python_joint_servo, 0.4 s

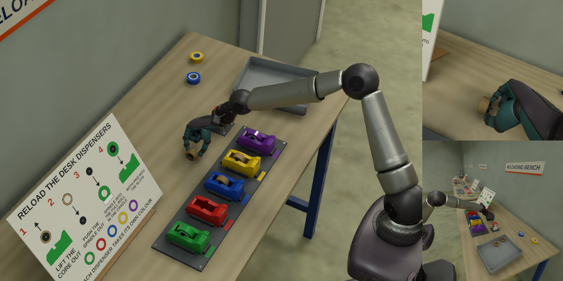R joints 31 47 42 79 -20 25 13, 705 37 23, 1 34 -94, 100 -1 0, 16, tips 15 25 124, 15 69 126, 7 43 74, -10 40 66, -22 39 59. Torso joints 565. Base. Camera -3 1179 1440, 35 -61 -72, -87 -50 0
arm.servo_j([0.537, 0.825, 0.732, 1.387, -0.342, 0.432, 0.226])
arm.gripper.move(0.016)
arm.move_thumb(0.015, 0.025, 0.124)
arm.move_index(0.015, 0.069, 0.126)
arm.move_middle(0.007, 0.043, 0.074)
arm.move_ring(-0.010, 0.040, 0.066)
arm.move_little(-0.022, 0.039, 0.059)
torso.move(0.565)
base.move(0.000, 0.000, 0.000)

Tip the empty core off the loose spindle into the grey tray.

arm.gripper.move(0.008)
arm.move_thumb(0.015, 0.030, 0.124)
arm.move_index(0.015, 0.064, 0.125)
arm.move_middle(0.007, 0.044, 0.075)
arm.move_little(-0.021, 0.039, 0.060)
